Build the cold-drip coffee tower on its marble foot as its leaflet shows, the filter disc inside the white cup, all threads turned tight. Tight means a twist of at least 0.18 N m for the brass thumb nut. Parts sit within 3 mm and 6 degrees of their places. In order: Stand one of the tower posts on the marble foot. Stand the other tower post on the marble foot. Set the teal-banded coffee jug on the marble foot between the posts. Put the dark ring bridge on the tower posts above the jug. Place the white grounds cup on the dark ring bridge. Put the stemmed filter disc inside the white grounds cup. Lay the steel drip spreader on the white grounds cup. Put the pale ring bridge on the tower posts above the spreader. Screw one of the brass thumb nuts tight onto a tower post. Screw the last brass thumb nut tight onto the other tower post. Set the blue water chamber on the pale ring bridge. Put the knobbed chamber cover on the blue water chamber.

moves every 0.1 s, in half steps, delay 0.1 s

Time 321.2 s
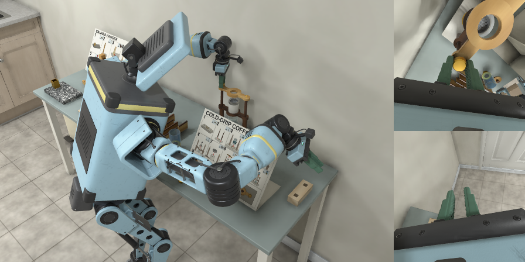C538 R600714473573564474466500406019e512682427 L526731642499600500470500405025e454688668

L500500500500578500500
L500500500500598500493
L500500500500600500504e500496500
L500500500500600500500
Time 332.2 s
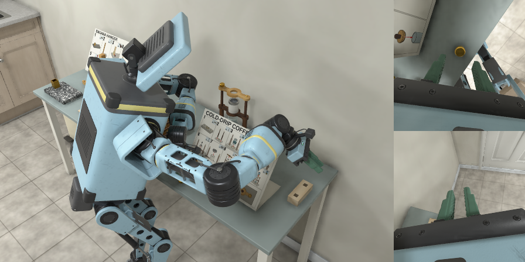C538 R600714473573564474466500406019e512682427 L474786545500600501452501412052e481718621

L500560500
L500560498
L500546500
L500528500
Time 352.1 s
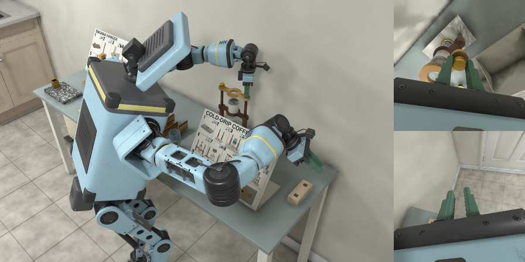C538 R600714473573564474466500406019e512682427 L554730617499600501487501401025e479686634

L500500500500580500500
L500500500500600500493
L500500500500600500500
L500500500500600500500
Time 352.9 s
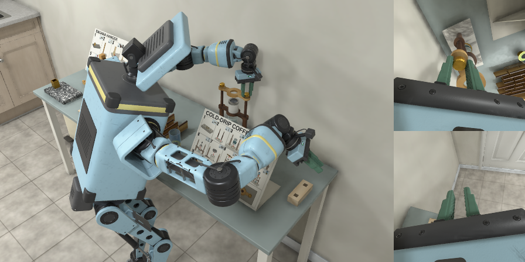C538 R600714473573564474466500406019e512682427 L554730617499600502400499500025e479686634

L498500500498602502500
L500500500498602502500
L500500500500600502500
L498500500500602500500
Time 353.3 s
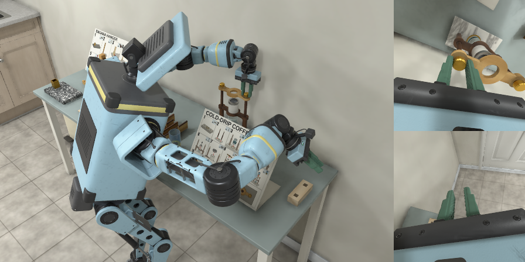C538 R600714473573564474466500406019e512682427 L554730617499600501428498569025e479686634

L498500500500602500500
L500500500500602502500
L500500500500594502510
L500500500500562500508
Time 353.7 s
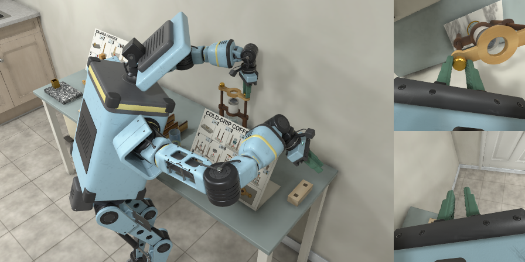C538 R600715473573564474466500406019e512682427 L554730617499600501495499600034e479686634

L500500500500520500500
L500500500500464500500
L500500500500420500500
L500500500500402500500
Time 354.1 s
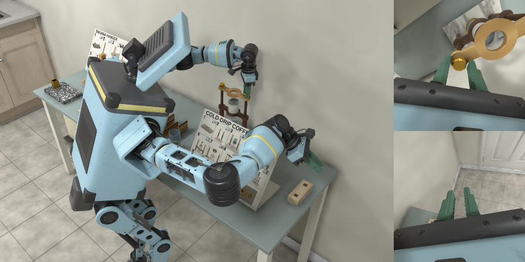C538 R600714473573564474466500406019e512682427 L554730617499600501476498597033e479686634

L500500500502398500500
L500500500502398500500
L500500500500398500500
L500500500500400500500
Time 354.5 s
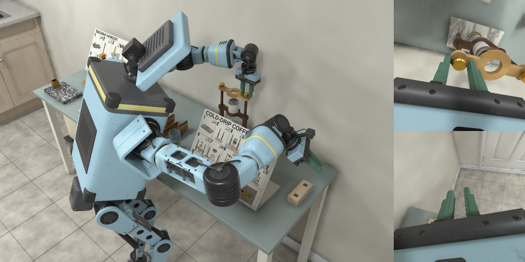C538 R600715473573564474466500406019e512682427 L554730617499600501415498552033e480686634

L500500500500400500500
L500500500502400498500
L500500500502398498500
L500500500500398500500
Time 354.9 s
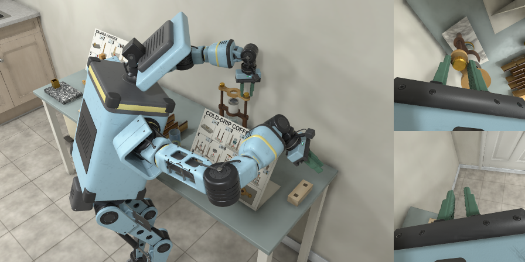C538 R600714473573564474466500406019e512682427 L554730617499600502402499479033e479686634

L500500500500398500500
L500500500500398500500
L500500500500398500500
L500500500502398500500
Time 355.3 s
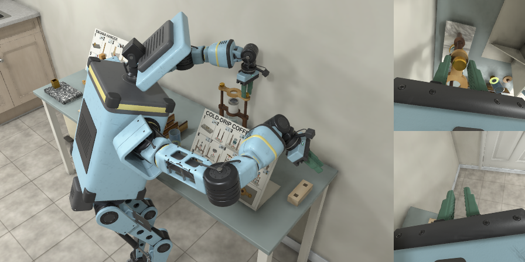C538 R600714473573564474466500406019e512682427 L554730617499600501445500417033e479686634

L500500500502406500500
L500500500500442500500
L500500500500480500500
hold
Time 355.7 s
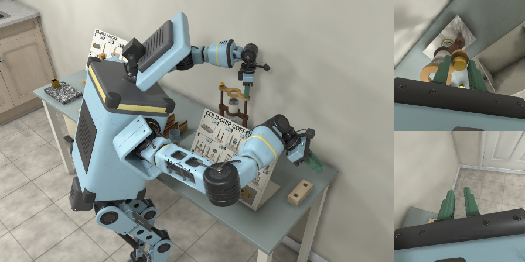C538 R600714473573564474466500406019e512682427 L554730617498600501487501401033e480686634

hold
hold
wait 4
L500502500500496500487
L500502500500500500500
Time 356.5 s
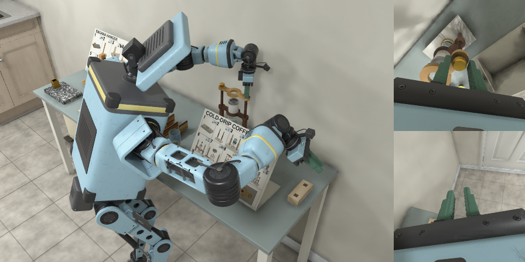C538 R600714473573564474466500406019e512682427 L554730617498600501488501401028e480686634

L500500500500538500500
L500500500500580500500
L500500500498598500500
L500500500498602500493
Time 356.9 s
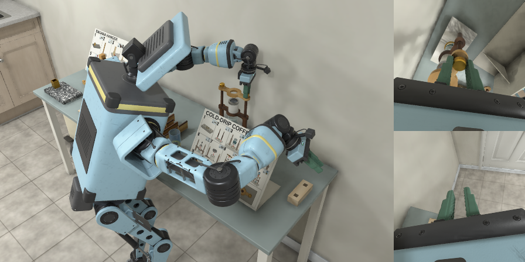C538 R600715473573564474466500406019e512682427 L554731617499600502443501418025e480686634

L498500500498602500504
L498500500500602500500
L500500500500602502500
L500500500500600502500
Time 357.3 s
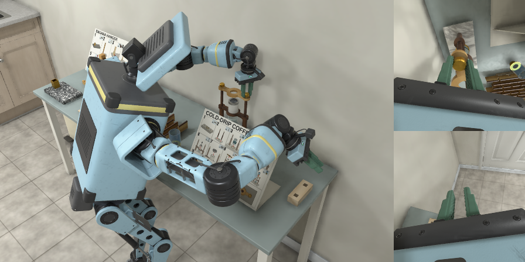C538 R600714473573564474466500406019e512682427 L554731617499600502402500481025e479686635

L500500500500602502500
L500500500498600502500
L498500500498600502500
L498500500500602502500
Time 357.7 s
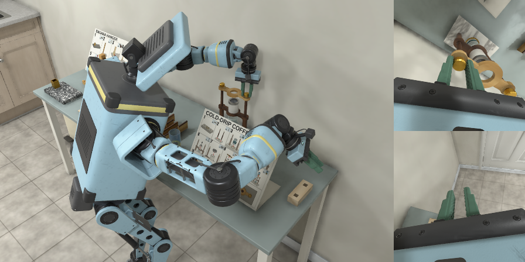C538 R600714473573564474466500406019e512682427 L554731617499600501416499554025e479686635

L500500500500602500500
L500500500500602500500
L500500500500602500500
L500500500500596502510
